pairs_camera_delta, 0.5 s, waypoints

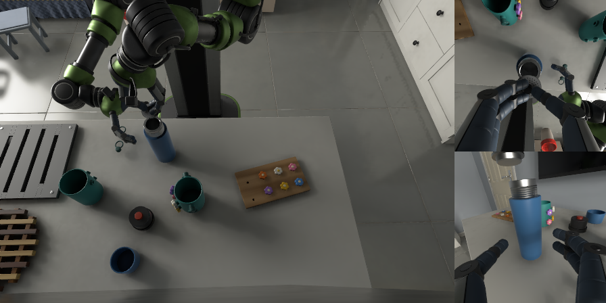R -248 -68 759, 75 65 -11, -64 68 -36, 72, tips 0 -45 146, 12 44 147, -12 44 147. L -195 -110 633, -2 45 89, -100 0 -2, 3, tips 0 10 144, 12 -11 146, -12 -9 145. Base. Camera 1501, 2 -45 -89

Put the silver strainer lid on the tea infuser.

R: position x=+5 y=-2 z=+0 rotation rx=-0.6 ry=+0.2 rz=-0.7 grip=+1 thumb thumb_x=+0 thumb_y=+0 thumb_z=+0 index index_x=+0 index_y=+1 index_z=+0 middle middle_x=+0 middle_y=+0 middle_z=+0 | L: position x=+1 y=+0 z=-1 grip=-3 thumb thumb_x=+0 thumb_y=-3 thumb_z=-1 index index_x=+0 index_y=+4 index_z=-2 middle middle_x=+0 middle_y=+2 middle_z=-1 | base forward=+0 left=+0 turn_left=+0.0
